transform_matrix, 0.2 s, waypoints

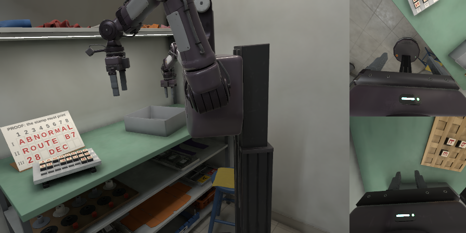R 247 -826 145, 0 0 -100, -90 44 0, 38. L 375 7 343, 0 0 -100, 0 -100 0, 110. Base. Camera 140 863 469, 5 -96 -27, -100 -3 -8
right matrix: -0.440 -0.898 0.005 0.247 -0.898 0.440 0.000 -0.826 -0.002 -0.004 -1.000 0.145; gripper: 0.038
left matrix: 1.000 0.000 -0.003 0.375 0.000 -1.000 0.002 0.007 -0.003 -0.002 -1.000 0.343; gripper: 0.110
base: 0.000 0.000 0.000

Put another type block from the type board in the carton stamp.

right matrix: -0.440 -0.898 0.005 0.247 -0.898 0.440 0.000 -0.826 -0.002 -0.004 -1.000 0.144
left matrix: 1.000 0.000 -0.002 0.375 0.000 -1.000 0.002 0.007 -0.002 -0.002 -1.000 0.343
base: 0.008 -0.028 -0.104
